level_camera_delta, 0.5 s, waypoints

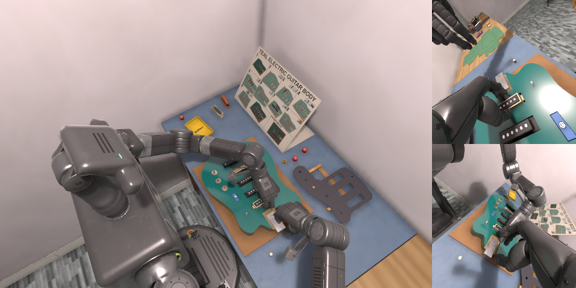R 150 877 242, 0 100 0, -53 0 85, 27, tips 15 25 124, 23 67 126, 6 68 125, -10 41 66, -22 39 59. L 98 1002 374, -1 100 1, -51 -1 86, 19, tips 15 -29 124, 24 -63 126, 6 -63 125, -10 -43 56, -22 -42 51. Base. Camera 1890, -7 84 54, 100 9 0

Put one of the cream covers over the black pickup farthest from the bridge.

R500500500500500500500t500500500i500500500r500500500l500500500 L499500500500500500511t500507500i500492500m500493500r500501501l500501501 B500500500
